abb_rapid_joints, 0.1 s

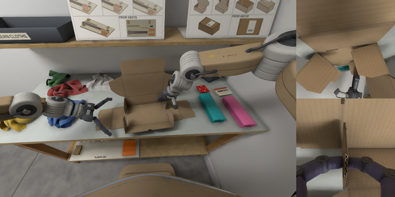R joints 103 16 -112 96 -59 -11 73, 484 -120 848, 36 11 -92, -12 99 7, 0, tips 0 -9 129, 0 5 129. L joints 91 59 -117 110 -18 14 -36, 396 174 843, 18 -75 -63, 98 12 13, 126, tips 0 101 126, 0 -102 129. Torso joints 441. Base. Head -3 49. Camera 104 -2 1308, 66 -3 -75, -5 -100 0
T_ROB_R: MoveAbsJ [103.3,15.7,-112.4,96.0,-59.2,-11.3,73.2], vmax, fine, tool0;
T_ROB_R: g_MoveTo 0.0;
T_ROB_R: Set_thumb [0.0,-9.3,129.2];
T_ROB_R: Set_index [0.0,5.3,129.5];
T_ROB_L: MoveAbsJ [90.5,59.2,-117.5,109.9,-17.9,14.2,-36.5], vmax, fine, tool0;
T_ROB_L: g_MoveTo 126.1;
T_ROB_L: Set_thumb [0.0,101.4,126.4];
T_ROB_L: Set_index [0.0,-101.7,128.9];
Set_torso [441.5];
Set_base [0.0,0.0,0.0];
Set_head [-2.9,48.8];

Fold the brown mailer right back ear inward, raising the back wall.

T_ROB_R: MoveAbsJ [102.7,15.6,-112.7,95.4,-58.8,-11.3,72.7], vmax, fine, tool0;
T_ROB_R: Set_thumb [0.0,3.0,121.3];
T_ROB_R: Set_index [0.0,-11.2,120.0];
T_ROB_L: MoveAbsJ [89.9,57.3,-117.7,109.3,-17.0,13.3,-35.9], vmax, fine, tool0;
T_ROB_L: Set_thumb [0.0,101.8,126.1];
T_ROB_L: Set_index [0.0,-102.5,129.1];
Set_base [0.0,-0.1,0.0];
